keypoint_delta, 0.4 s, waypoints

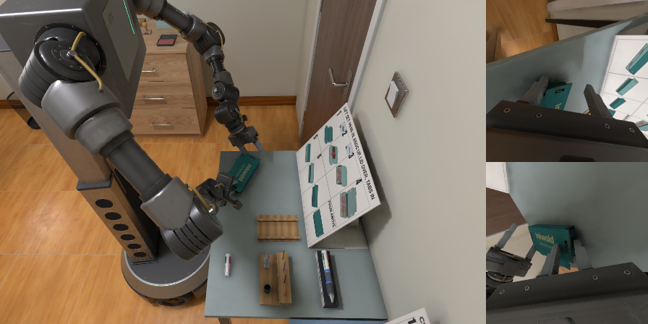R -69 892 659, 32 70 64, -32 71 -62, 27. L 20 884 808, 50 82 -28, 74 -57 -35, 70. Camera 923, -3 75 66, 100 3 0

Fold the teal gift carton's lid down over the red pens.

R502499502497506496499498500 L495495513499499498500499499
